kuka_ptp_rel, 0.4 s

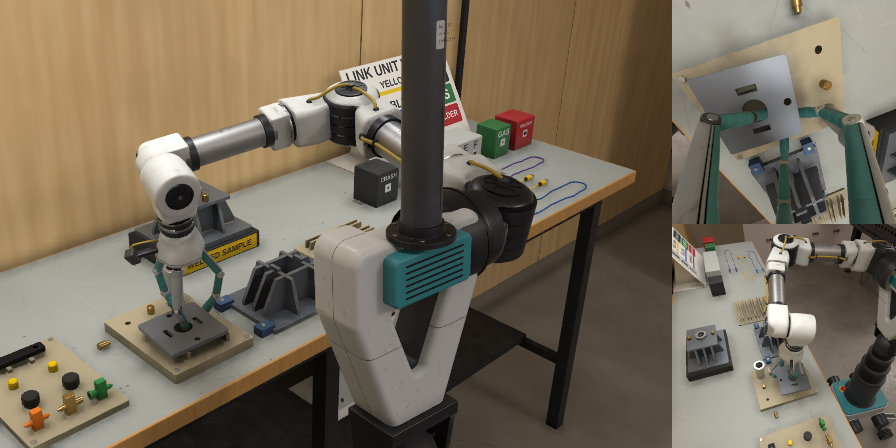R joints 102 12 -100 93 -94 89 -57, 507 55 37, 17 -15 -97, 72 -66 23, 43, tips 0 -26 198, 25 14 199, -25 15 198. Torso joints 302. Base. Camera -668 705 868, 69 -58 -44, -64 -77 2

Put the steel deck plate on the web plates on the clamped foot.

PTP_REL {A1 0.21, A2 0.34, A3 0.55, A4 -0.15, A5 0.76, A6 0.21, A7 -0.52}
GRIP(27.8)
SET_index({index_x 0.5, index_y -0.9, index_z 0.3})
SET_middle({middle_x -0.2, middle_y 0.6, middle_z 1.1})
